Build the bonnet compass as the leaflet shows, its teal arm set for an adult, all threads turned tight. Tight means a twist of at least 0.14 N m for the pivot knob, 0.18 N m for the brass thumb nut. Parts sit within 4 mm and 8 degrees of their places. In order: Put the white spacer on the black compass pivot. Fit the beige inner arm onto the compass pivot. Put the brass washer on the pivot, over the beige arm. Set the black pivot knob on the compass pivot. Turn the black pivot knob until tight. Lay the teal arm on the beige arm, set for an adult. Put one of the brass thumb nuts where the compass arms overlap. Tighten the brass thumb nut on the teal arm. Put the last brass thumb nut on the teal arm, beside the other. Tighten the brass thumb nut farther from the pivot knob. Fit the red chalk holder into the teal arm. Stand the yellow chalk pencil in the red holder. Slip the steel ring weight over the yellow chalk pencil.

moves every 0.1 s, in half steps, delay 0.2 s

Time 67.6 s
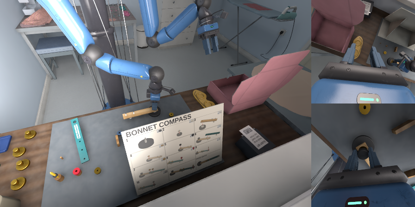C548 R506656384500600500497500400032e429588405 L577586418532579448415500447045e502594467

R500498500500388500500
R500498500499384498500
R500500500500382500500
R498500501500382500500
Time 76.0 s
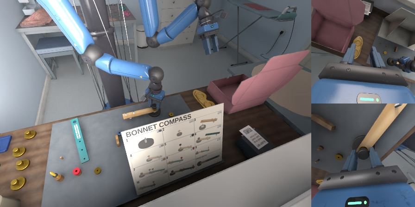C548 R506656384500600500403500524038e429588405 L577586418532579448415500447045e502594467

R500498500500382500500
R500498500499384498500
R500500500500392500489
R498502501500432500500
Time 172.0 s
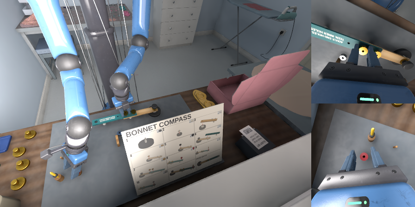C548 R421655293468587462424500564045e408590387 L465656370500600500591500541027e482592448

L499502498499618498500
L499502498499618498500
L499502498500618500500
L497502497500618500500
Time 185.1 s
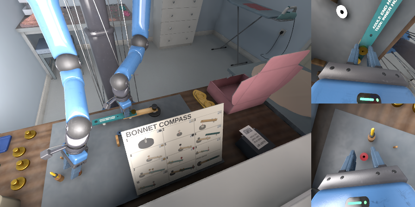C548 R421655293468587462424500564045e408590387 L465656370499600500450499586027e482592447

L502502499497618500500
L502502499498618501500
L502502499500618500500
L502502499500616500500
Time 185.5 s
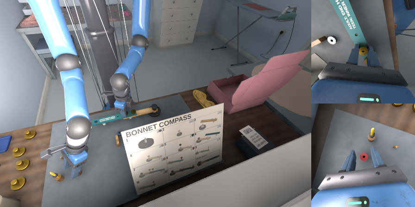C548 R421655293468587462424500564045e408590387 L465657370500600500536500593027e482592448

L502502499498616501500
L499502498497616500500
L499502498499618498500
L499502498500618500500
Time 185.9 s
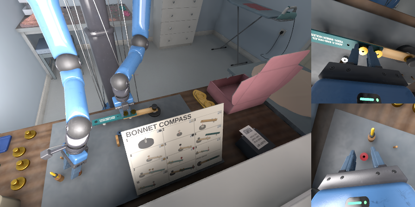C548 R421655293468587462424500564045e408590387 L465657370499600501595501531027e482592447

L499502498500618500500
L499502498500618500500
L499502498498618501500
L497502500498616501500
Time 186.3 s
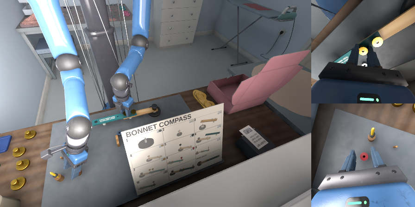C548 R421655293468587462424500564045e408590387 L465657370500600500576501435027e482592447

L497502500497616500500
L497502500500618500500
L497502500500618500500
L497502500500618500500
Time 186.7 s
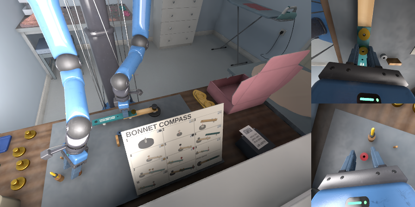C548 R421655293468587462424500564045e408590387 L465657370500600500509500400027e482592448

L497502500500618500500
L497502500500616500500
L498502501500618500500
L498502501500610500500
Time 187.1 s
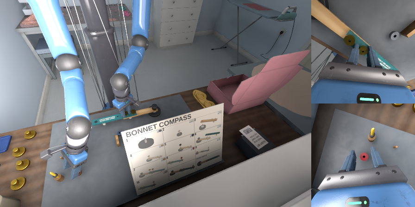C548 R421655293468587462424500564045e408590387 L465657370500600500428500431027e482592447

L498502501500568500500
hold
hold
L498502501501500502500
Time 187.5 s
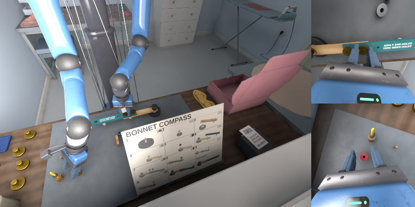C548 R421655293468587462424500564045e408590387 L465657370500600500400500497027e482592448

hold
hold
L498502501500498500510
L498500501500498500505
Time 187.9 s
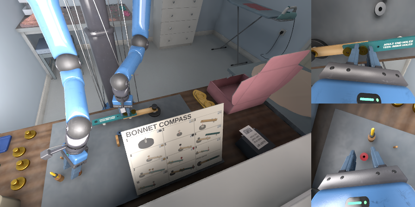C548 R421655293468587462424500564045e408590387 L465657370500600500400500499027e482592447

hold
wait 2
L500500500
L500500500500494500500
L500498500500456500500
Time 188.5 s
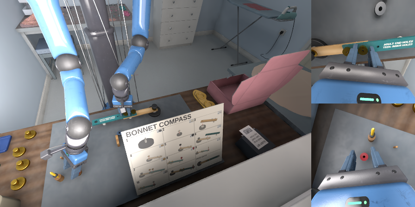C548 R421655293468587462424500564045e408590387 L465657370500600500400500498032e482592448

L500498500500414500500
L500498500500396500500
L500500500500392500500
L500500500500392500500
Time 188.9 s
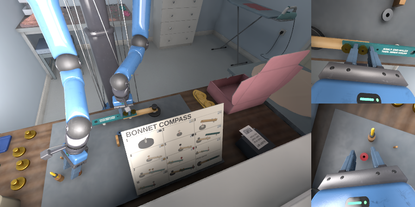C548 R421655293468587462424500564045e408590387 L465657370500600500406500465032e482592448

L500500500500392500500
L500498500500392500500
L500498500500394500500
L500500500500394500500
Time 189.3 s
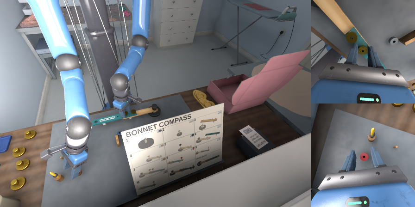C548 R421655293468587462424500564045e408590387 L465657370500600500462500408032e482592448

L501500502500392500500
L501500502500392500500
L500500500500394500500
L500500500501394502500
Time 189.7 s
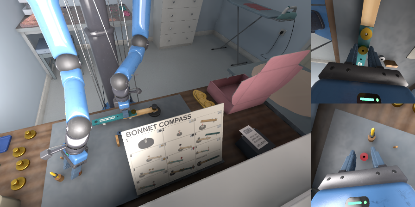C548 R421655293468587462424500564045e408590387 L465657370500600500541500409032e482592448

L500500500501400502468
L500500500500438500500
L500500500500478500500
hold
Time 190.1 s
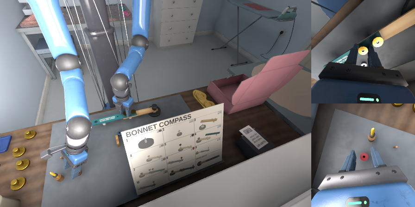C548 R421655293468587462424500564045e408590387 L465657370499600500594501466032e482592448

hold
hold
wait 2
L500500500500550500500
L500502500500598500500
